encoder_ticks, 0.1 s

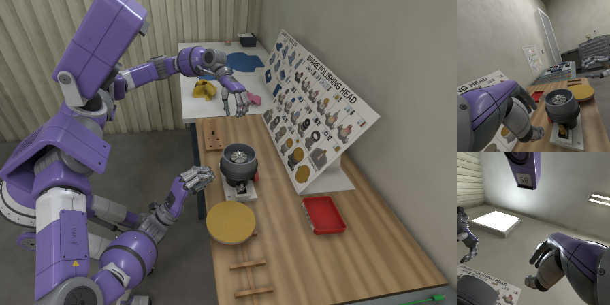R joints 65 78 -85 137 -102 -77 136, 414 -178 170, 93 36 4, -4 -1 100, 25, tips 15 27 125, 21 67 125, 4 67 125, -12 68 121. L joints 110 55 -63 100 112 -55 -12, 540 102 198, -1 -42 -91, -56 75 -34, 38, tips 15 -21 124, 21 -73 125, 4 -73 125, -12 -74 122. Torso joints 365. Base. Camera 369 -699 703, 15 75 -65, 98 -17 3
2785,2934,1077,3605,891,1173,3593,25,15,27,125,21,67,125,4,67,125,-12,68,121,3304,2676,1331,3187,3325,1419,1912,38,15,-21,124,21,-73,125,4,-73,125,-12,-74,122,365,0,0,2048

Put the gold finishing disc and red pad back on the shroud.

2713,2976,1037,3593,835,1078,3595,26,15,27,125,21,67,125,4,67,125,-12,68,121,3304,2676,1331,3187,3325,1419,1913,37,15,-21,124,21,-73,125,4,-73,125,-12,-74,122,365,0,0,2048
